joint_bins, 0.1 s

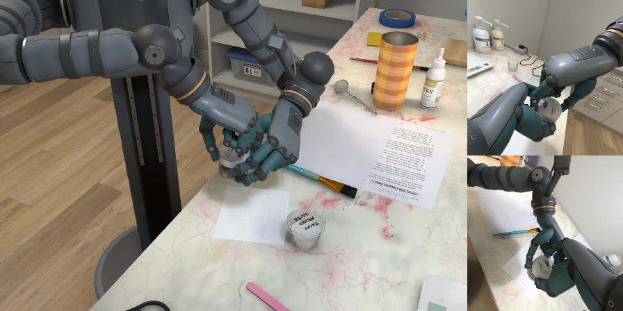R joints 93 17 -88 98 90 -56 6, 399 105 129, -1 -1 -100, 25 97 -1, 26, tips 16 20 124, 15 80 125, 6 44 67, -10 40 59, -21 39 54. L joints 5 34 6 124 74 -72 36, 399 111 108, -8 -79 -60, -99 11 0, 41, tips 15 -18 124, 24 -75 125, 6 -75 125, -10 -42 56, -22 -41 51. Torso joints 621. Camera 1021 -64 594, -78 21 -59, 28 96 -2

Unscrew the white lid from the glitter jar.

121 122 136 110 149 113 79 31 127 125 130 128 130 130 128 128 127 128 128 128 128 128 128 128 128 128 128 128 128 128 70 128 128 128 128 128 128 128 128 128 128 128 128 128 128 128 128
